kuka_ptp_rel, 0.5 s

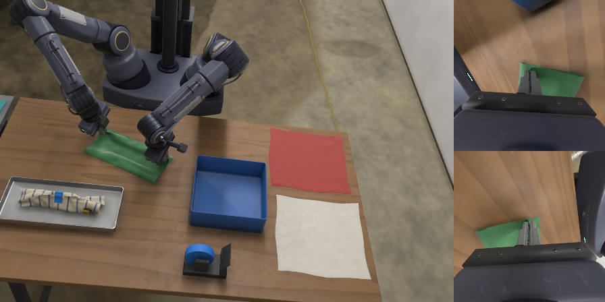R joints 32 41 43 109 -37 68 -33, 359 -183 30, -35 15 -93, -85 36 38, 3. L joints -9 59 22 78 -34 82 -67, 453 44 31, -35 15 -93, 85 -36 -38, 3. Torso joints 415. Base. Camera 1541 139 1248, -68 7 -73, -3 99 12

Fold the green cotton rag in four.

R: PTP_REL {A1 0.24, A2 1.37, A3 -0.06, A4 -1.78, A5 1.67, A6 2.25, A7 -1.42}
R: GRIP(4.3)
L: PTP_REL {A1 -0.31, A2 1.63, A3 -0.28, A4 -2.55, A5 0.81, A6 3.25, A7 -0.78}
L: GRIP(4.7)
